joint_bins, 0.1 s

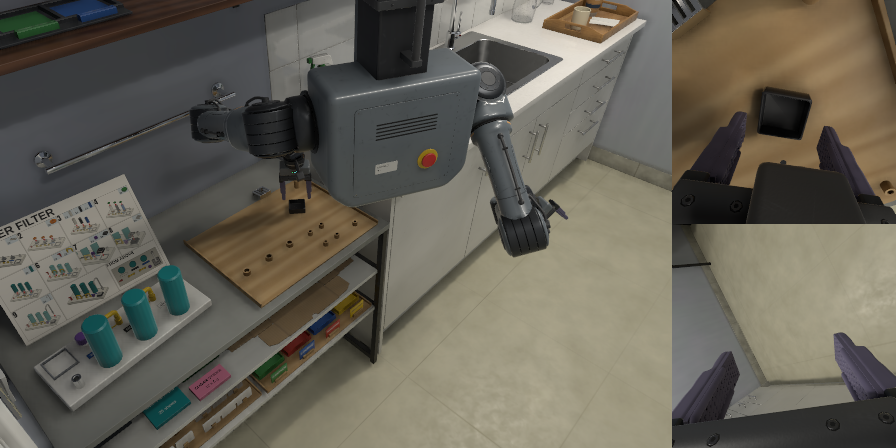R joints -55 -3 29 118 34 -48 -47, 19 -593 66, -4 -71 -70, -2 70 -71, 94. L joints 68 21 -97 84 -72 -19 135, 451 92 67, 0 0 -100, -27 -96 0, 73. Torso joints 507. Base. Camera -892 445 1118, 71 -26 -65, -35 -94 0

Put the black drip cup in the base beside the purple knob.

128 128 128 128 128 128 128 255 124 126 126 122 133 127 123 197 128 128 128 128
